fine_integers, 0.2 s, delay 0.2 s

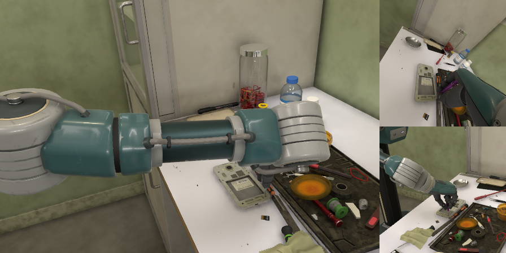R 664 -344 56, 3 16 -99, 48 87 15, 0, tips 15 40 125, 24 54 126, 7 56 125, -10 41 61, -21 40 55. Camera 398 -757 447, 26 83 -49, 94 -33 -8
66448,-34396,5608,-7698,-30272,-2496,12,1481,3956,12465,2405,5385,12596,657,5551,12530,-972,4094,6077,-2145,4009,5543

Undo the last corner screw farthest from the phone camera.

66297,-34383,5709,-7669,-30246,-2423,34,1510,4522,12295,2316,5101,12446,638,5384,12503,-977,4105,6051,-2119,4013,5552
